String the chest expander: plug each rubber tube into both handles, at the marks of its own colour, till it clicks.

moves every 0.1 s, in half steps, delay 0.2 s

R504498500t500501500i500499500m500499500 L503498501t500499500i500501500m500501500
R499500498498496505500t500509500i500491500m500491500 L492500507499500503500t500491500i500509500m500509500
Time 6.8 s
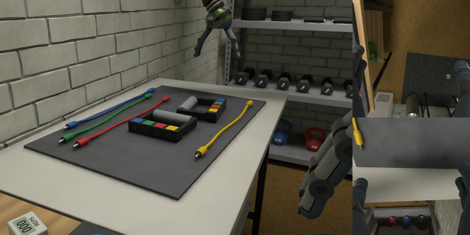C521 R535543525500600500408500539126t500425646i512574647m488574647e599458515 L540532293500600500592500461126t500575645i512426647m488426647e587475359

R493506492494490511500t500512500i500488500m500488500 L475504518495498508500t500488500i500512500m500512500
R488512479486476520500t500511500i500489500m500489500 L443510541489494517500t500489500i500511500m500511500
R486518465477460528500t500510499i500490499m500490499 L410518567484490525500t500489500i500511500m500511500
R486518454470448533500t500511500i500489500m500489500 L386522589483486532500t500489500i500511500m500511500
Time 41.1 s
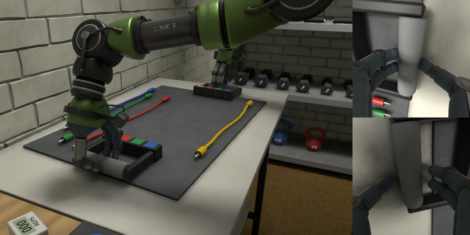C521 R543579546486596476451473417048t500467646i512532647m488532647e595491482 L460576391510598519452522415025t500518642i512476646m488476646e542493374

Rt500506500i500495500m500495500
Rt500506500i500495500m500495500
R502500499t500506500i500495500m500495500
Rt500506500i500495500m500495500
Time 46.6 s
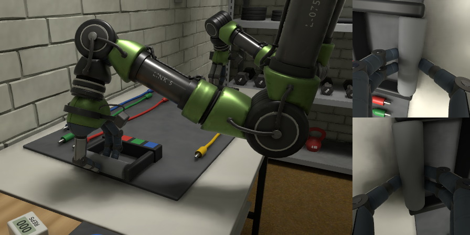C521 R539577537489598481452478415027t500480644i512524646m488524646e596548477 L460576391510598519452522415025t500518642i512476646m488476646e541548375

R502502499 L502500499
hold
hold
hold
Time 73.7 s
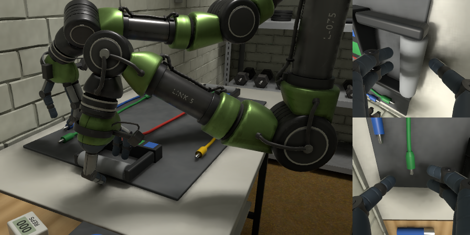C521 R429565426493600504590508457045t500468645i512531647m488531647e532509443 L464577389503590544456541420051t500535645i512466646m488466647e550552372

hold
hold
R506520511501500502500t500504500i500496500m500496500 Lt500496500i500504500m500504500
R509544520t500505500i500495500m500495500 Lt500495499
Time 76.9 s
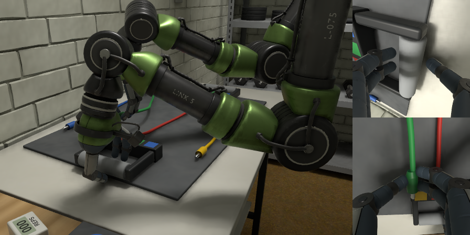C521 R468567433502600499590497456009t500488643i512514646m488514646e562539452 L464577389503590544456541420043t500531645i512470647m488470647e550552372

R560550468
R535544477t500529483i500471485m500472486
R517530489499500498500t500524487i500475488m500476489 L503498501
R508516494t500524488i500476488m500477489
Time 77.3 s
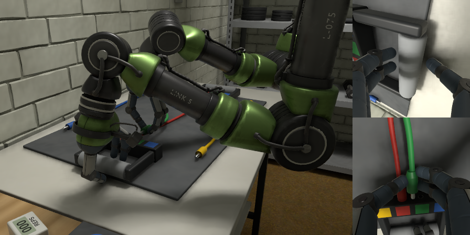C521 R482574427507600497589492455009t500488643i512514646m488514646e570543452 L464577389504590544456541420043t500531645i512470647m488470647e550552372

hold
hold
hold
R500498496505498497500 L506498499t500496500i500504500m500505500
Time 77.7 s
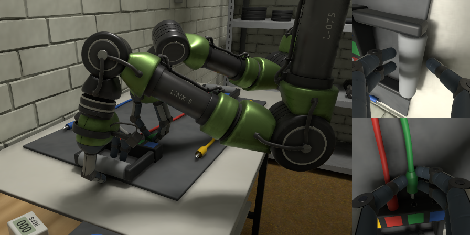C521 R483577426508600497589492455010t500487644i512514646m488514646e571544452 L464577389504590544456541420043t500531645i512470647m488470647e550552372

R497498490511496494500 L507498496t500495500i500505500m500506500
R495496487 L507498496t500495500i500505500
R494498485 Lt500495500i500505500m500506500
R493498483 Lt500495500i500505500m500501500
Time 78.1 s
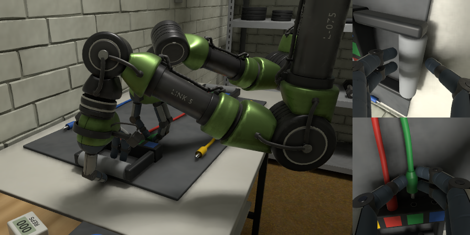C521 R483577426509600499589491456010t500487644i512514646m488514646e570543452 L464577389504590544456541420038t500528645i512473647m488474647e550552372

R491498480 L504500500t500495500i500501500
R490498476 L504502500498500501500t500493498i500506499m500507498
R489498474 L504502503496498502500t500478491i500518494m500520493
R488498473t500526486i500474487m500475488 L506502508t500465480i500530487m500531486
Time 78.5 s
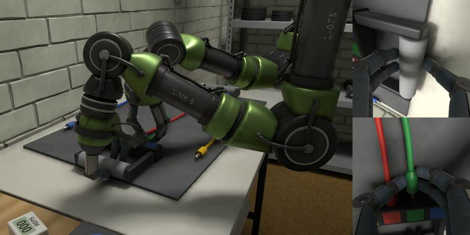C521 R482577423510599502590491456010t500487644i512514646m488514646e568541449 L464577389504590544456541420031t500524646i512476647m488475647e550552372

R484498470t500529483i500472485m500472486 L511502517t500461476i500532485m500533484
R486500469500496500500t500532480i500469483m500469484 L514500522t500460476i500530486m500532486
R486498469498494501500t500534478i500468481m500468482 L517500527t500460477i500528487m500530487
R489498470497500504500t500535476i500469483m500469483 L518502529i500527487
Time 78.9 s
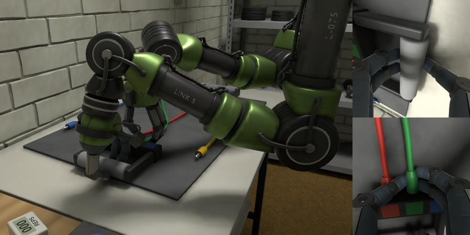C521 R480577420511599502589491456010t500487644i512514646m488514646e565540447 L465578389502591542456539419027t500524645i512480645m488480645e551552372

R489498470497506504500 L518502529t500456476i500525488
R491498475497504504500
R490498476496496502500
hold
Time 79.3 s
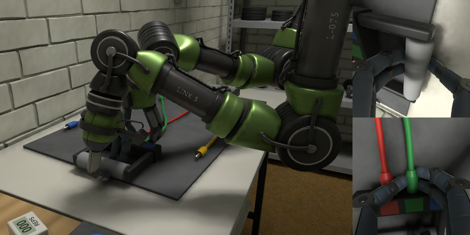C521 R479577418511599503590491456010t500488643i512515646m488514646e564539446 L465577390501591541457537418026t500530645i512486644m488487644e552552372

R492498477495498503500 L512504519
R498498488 L507504510
R504498498 L502504499
R507498505 L499504494
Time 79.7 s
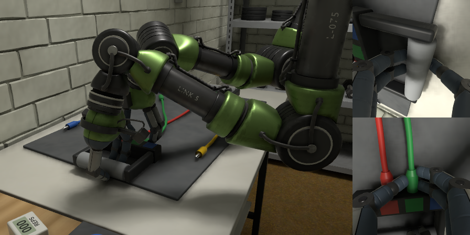C521 R479577418512599504590491457010t500488643i512515646m488514646e563539446 L465577390500592540457536418026t500532645i512488644m488488644e552552372

R509498509 L498504492
Lt500456478i500525487m500527486
R506500508t500532479i500470485m500471485 Lt500459479i500529485m500530485
Ri500470484 L502500499
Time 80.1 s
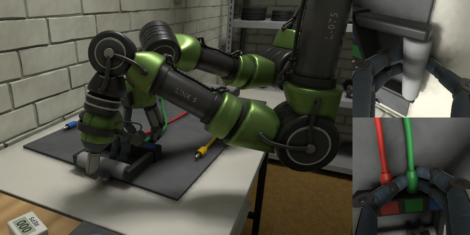C521 R479577418511599502590491457009t500488643i512515646m488514646e565540447 L465578389502591542456538419026t500526644i512482645m488483645e551552372

Rt500534477i500469483m500469483
hold
Lt500461480m500533484
Rt500519490i500483493m500483493 Lt500479493i500517494m500518494
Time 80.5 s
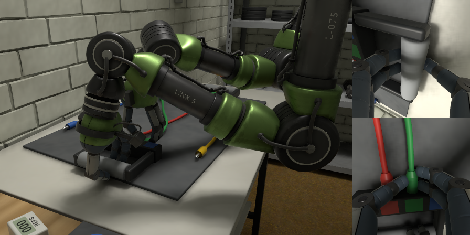C521 R479577419510599501590491457009t500488643i512515646m488514646e565540447 L465578389503590543456539419026t500524644i512481645m488481645e551552372

R505498504t500499500i500499500m500499500 L501498497t500501500i500501500m500501500
R505490504t500499500i500501500m500501500 L501490493t500502500i500499500m500499500
R505478504t500498500i500503500m500503500 L500476491t500503500i500498500m500498500
R506460508t500498500i500504500m500504500 L500458487t500503500i500498500m500497500
R509440513500502500500t500491501i500509500m500508500 L501438484t500505500i500493500m500492500
R523432535497512499500t500482501i500516500m500516500 L506426506497506504500i500492500
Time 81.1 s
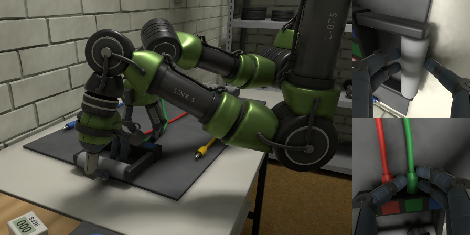C521 R480575419510599502590491457014t500486643i512516646m488516646e565540447 L465576388503590543456539419032t500527644i512478646m488478646e551552372

R540432567495526498500t500483501i500515500m500515500 L512420548493516508500t500503501
R560444600491542496500t500487501 L517430597489526510500i500496500m500496500
R572458623488552495500 L523448633488532511500
R578472635488556495500 L524470652488534511500
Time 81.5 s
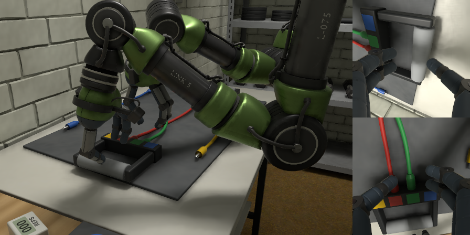C521 R484564428511599498584490448047t500468645i512532647m488532647e567541451 L465563393502592540450535421044t500532645i512470646m488471646e545552373

R582484638488558495500 L526486660488534511500
R582492638487558498500 L527492662489534510500
R584496637486556499500 L527496662489534508500
R585500639488556502500 L527498662488534507500
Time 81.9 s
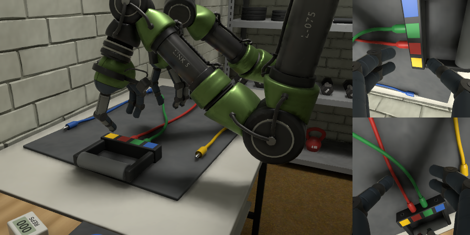C521 R495560447511599488567484427051t500465645i512534647m488534647e572545458 L469560414503594533436527428045t500532645i512470646m488469646e542551376

R586502640488556504500 L525500663487532505500
R586504640489556506500 L525502663488532502500
R585504639489556506500 L525502663486530499500
R585506639489556506500 L527502662486528499500
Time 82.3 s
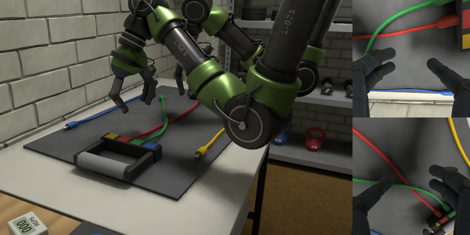C521 R508560469504597478541478412051t500465645i512534647m488534647e584549466 L472560440505597524422519440045t500532645i512470646m488469646e536550386

R584508637489556506500 L527502662484528499500
R585510636489558506500 L527504662486528503500
R584510634488558504500 L526506660488530507500
R584510634487558505500 L526506660489532508500
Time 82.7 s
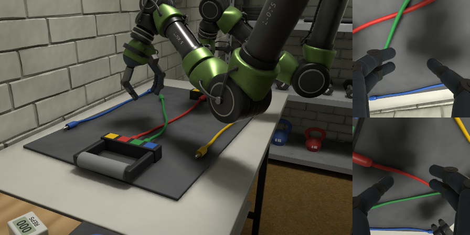C521 R521561491492596472513473405051t500465645i512534647m488534647e596551470 L477561467509599514414515452045t500532645i512470646m488469646e530544402

R583512635487558505500 L526508660489532510500
R583514635489558506500 L526508660492532511500
R581516631490558507500 L525512659493532513500
R573518617493552508500 L524514643495530512500
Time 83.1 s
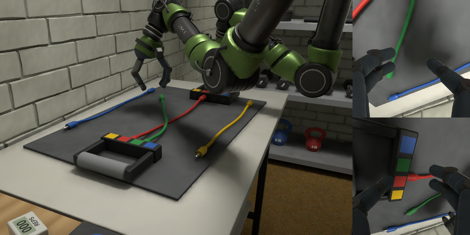C521 R535563513480593468483465408051t500465645i512534647m488534647e601552471 L481562493507600505406508467045t500532645i512470646m488469646e528535420

R560520597495544507500 L521516618496526509500
R544518565498530505500 L515514580499518507500
R523510535 L506510542500510504500
hold
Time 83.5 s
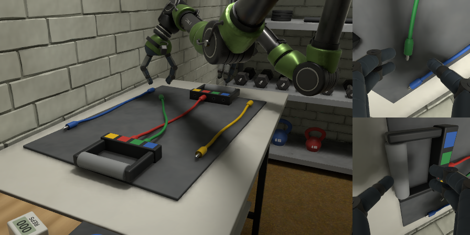C521 R546566532467590471460459418051t500465645i512534647m488534647e602552473 L484564516501600500402501483045t500532645i512470646m488469646e529522437

R503500501502502499500
hold
hold
hold
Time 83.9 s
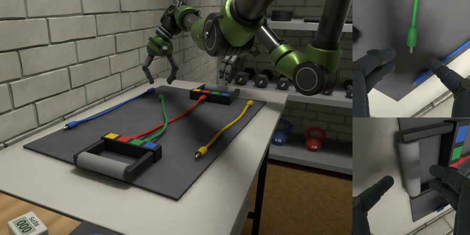C521 R548567535465590473456459420051t500465645i512534647m488534647e602552474 L485566520500600500401500485045t500532645i512470646m488469646e529518441

hold
R500498496 L500498496
R499498494 L499498494
hold
hold
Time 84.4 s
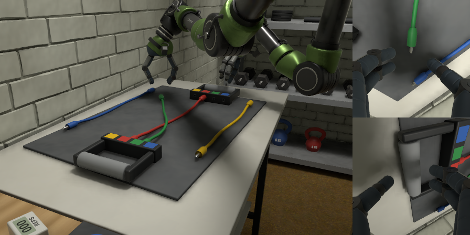C521 R548567535465590473456459420051t500465645i512534647m488534647e603552474 L485566520500600500401500485045t500532645i512470646m488469646e529518441

hold
hold
Rt500501500i500499500m500499500 L504522482t500495500i500504500m500504500
Rt500511498i500491499m500491499 L507544471
Rt500503500i500497500m500497500 L510566463t500495500
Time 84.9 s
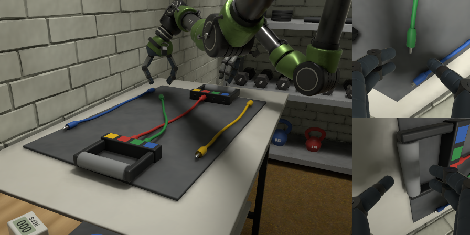C521 R547567535465590473456459420051t500465645i512534647m488534647e603552473 L485566520500600500401500485045t500532645i512470646m488469646e529518440

Rt500513497i500490498m500490498 L509568466500498500500t500495500i500504500m500504500
Rt500498501i500501500m500500501 L507554476t500495500i500504500m500504500
L504536486t500495500
Ri500503501m500503501 Lt500495500i500504500m500504500
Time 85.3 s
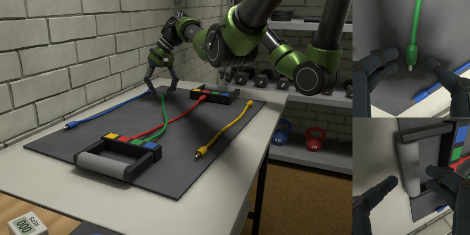C521 R547567535465590474456459420034t500475644i512526646m488526646e603552473 L486577514500600500401500485033t500525645i512475646m488474646e531524435

L501508497t500495500i500504500m500504500
Lt500495500
L501502497t500495500i500504500m500504500
Lt500495500i500504501m500504501
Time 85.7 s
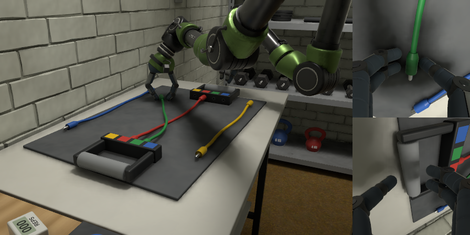C521 R547567535465590473456459420042t500470645i512529646m488529647e603552473 L486579514500600500401500485024t500520645i512479646m488478646e531525434

L501504497t500495500
Lt500494500i500504501m500504501
Lt500494500i500505500m500505500
Lt500493500i500506500m500506500
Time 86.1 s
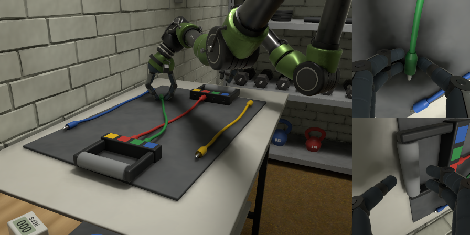C521 R547567535465590474456459420042t500470645i512530646m488529647e603552473 L486579514499600500401499484018t500517646i512482647m488482647e531525434

L505504497t500495499i500506499m500506499
R499498498 L505494497t500490496i500507498m500506498
L507476496501502497500t500474486i500518492m500517492
L511448492501512497500t500462475i500528485m500528485
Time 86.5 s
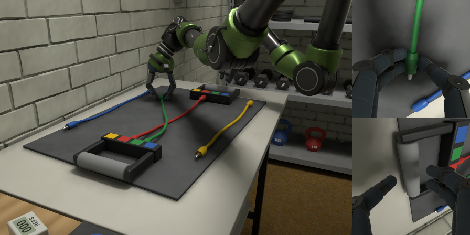C521 R547567535465590474456459420042t500470645i512530646m488529647e603552473 L486579514499600500401499484013t500517647i512486647m488486647e531525435

L522422486501524497500t500460471i500532481m500531482
L544426472500536496500t500462473m500532482
L567444460499542494500t500463474i500533481
R499508494 L583468452499544494500
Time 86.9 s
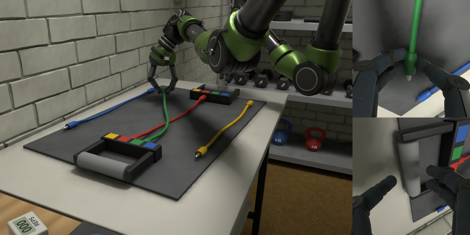C521 R547567535465590473456459420042t500470645i512530646m488529647e603552474 L489569512501600500400501495009t500512644i512486647m488486647e533528432

R497520490 L591486450499544494500t500463475
R493536483 L593500449499544494500
R492548481 L593510449497544495500
R492546481 L594520450497546495500
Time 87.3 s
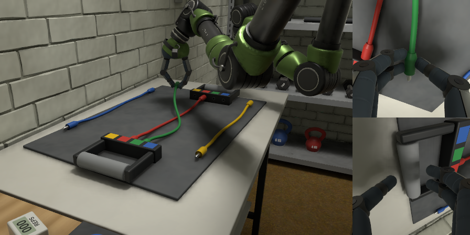C521 R547569534465590473456459420042t500470645i512530646m488529647e603552473 L501566506504600499401504516009t500512644i512486647m488486647e537534425

R494536485 L591528454497544495500
R497520490 L583538461497540495500
L570544470497534495500
L551546480498522496500
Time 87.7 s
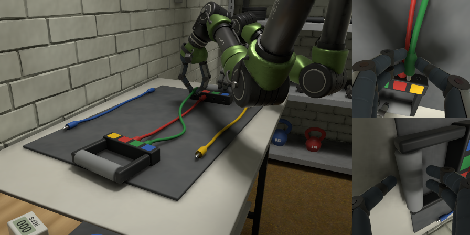C521 R546576532465590473456459420042t500470645i512529646m488529647e605552469 L516569499506600497409506540009t500512644i512486647m488486647e543541415

L531544490499512498500
L516532496
hold
hold
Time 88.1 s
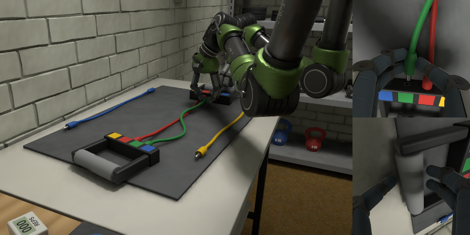C521 R546577532465590473456459420042t500470645i512530646m488529647e606552469 L524577496507600495415508552009t500512645i512486647m488486647e547545407

hold
hold
hold
Rt500504500i500496500m500496500 L504496500500490500500
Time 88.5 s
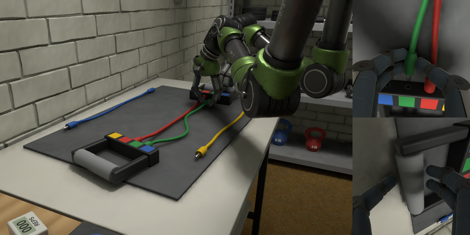C521 R546577532465590473456459420042t500470645i512529646m488529647e606552469 L525578496507600495415508552009t500512645i512486647m488486647e547545407

R504500498t500505500i500495500m500495500 L509496504498482501500
Rt500505500m500495500 L511496508498482501500t500464476i500533480m500533481
Rt500505500i500495500m500495500 L510496511
R503498496t500505500i500500501m500499500 L511498512
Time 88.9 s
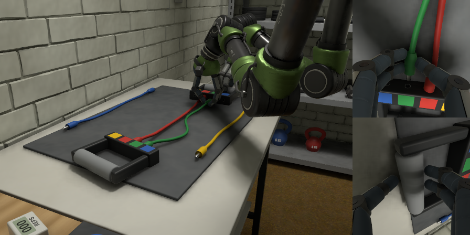C521 R546577532465590473456459420035t500474645i512526647m488526647e606552468 L525577497507600495411509546009t500513645i512486647m488486647e547544409

Rt500505500i500501500 L512498519
R503500496502500499500t500501500i500499500m500499500 L514498522
R501502497504500498500t500514495i500486496m500486496 L515498524
R497502490t500529485i500474490m500474490 L514498527
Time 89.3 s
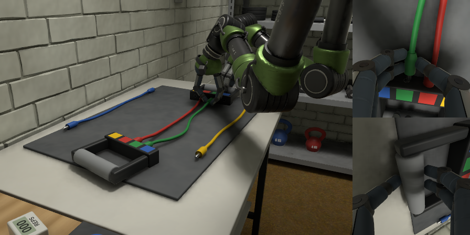C521 R546577532465590474456459420032t500478646i512526647m488526647e606552468 L527577499507600495411509544009t500513644i512486647m488486647e548543411

R492502481t500539475i500467485m500466484 L515498528
R489502474i500470487m500469486 L516498530502502499500
R487500471500500500500t500540476 L518498529502504499500
R487500471i500472488 L517498527504500498500t500463474i500532482m500532483
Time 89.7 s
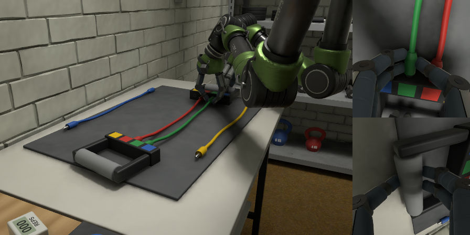C521 R546577531466591476455461419027t500476645i512520645m488520645e607552468 L529577502507600494411509544009t500513645i512486647m488486646e548542414

R487502471 L518496526504494500500
L517498523504496500500
L514496522504502500500
R491504475 L514496522504502498500
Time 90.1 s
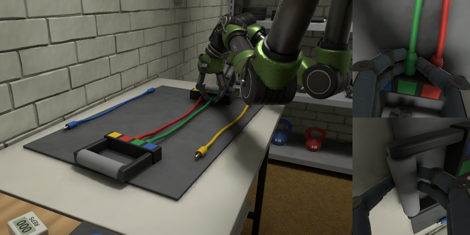C521 R545577530466591478454463419027t500470645i512514644m488514644e607552467 L529577503506600493411509544009t500512644i512486647m488486646e548541416

R492504477 L512496519504498498500
R497504486 L507498510
R503504496 L502498499
R506504503 L499498494
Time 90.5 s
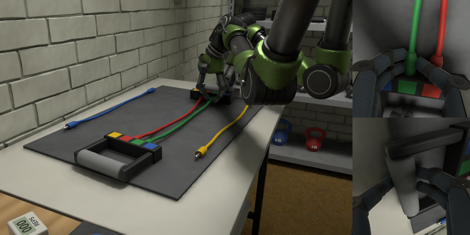C521 R545577530466592478454464419027t500469645i512513644m488513644e607552467 L529577503506600493412509546009t500512644i512486647m488486646e548541416

R507504505 L496498488
R506502503t500544477i500474487m500474487
Rt500541478i500471485m500471485
hold
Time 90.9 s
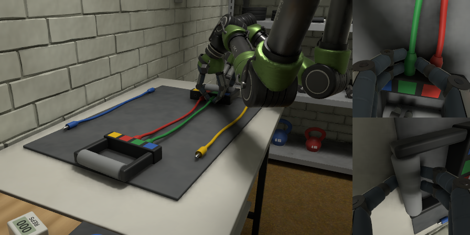C521 R546577531466591476455462419027t500476644i512519645m488519645e607552468 L529577503507600495411508545009t500512644i512486647m488485647e548542414

hold
R502500499t500521492i500483494m500483494 L498496492t500479490i500518493m500518493
R503496501t500501500i500499500m500499500 L496494493t500501500i500501500m500501500
R505484502t500498500i500501500m500501500 L496482493t500502500i500499500m500499500
R509466504t500497500i500502500m500502500 L496468493t500502500i500497500m500497500
R513444507t500497500i500502500m500502500 L493444488500498500500t500502499i500496499m500497499
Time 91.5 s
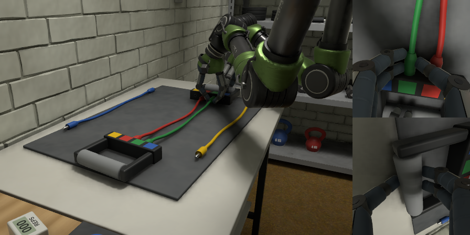C521 R546577531466591475455461420028t500476644i512521646m488521646e607552468 L529577503507600495411508545011t500513645i512485647m488485647e548542414

R513428500502498499500t500494500i500507500m500507500 L486430478502494499500t500507500i500492500m500493500
R501422463505482497500t500496501m500507501 L461426444502480495500t500517501i500485500m500485500
R486422417512464496500t500496501i500506501m500506501 L435434408502464490500t500518501i500485500m500485500
R467440373515450494500 L412452377501452488500
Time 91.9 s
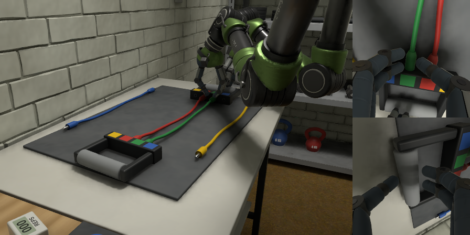C521 R548570533466591475455461419035t500472644i512524646m488524646e605552470 L528570501507600495410508544018t500517644i512481647m488481647e548541415

R457460346517442493500m500502500 L402468362502446487500
R451480334514440493500i500501500 L397482357502444487500
R450492332515438494500 L397490356504444486500
R448498333515438494500 L397496357504444486500
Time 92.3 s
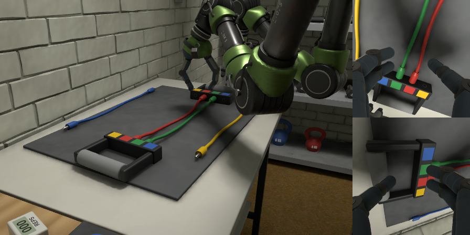C521 R544560517474594476474469409044t500469645i512530647m488530647e607552468 L516561485514599499404513523049t500534645i512467647m488467647e543545407

R447500331514438497500 L397502356505444488500
R447502331514438497500 L398504355508444489500
R448504329514438497500 L398506355508444489500
R448506329514438497500 L399506356509444491500
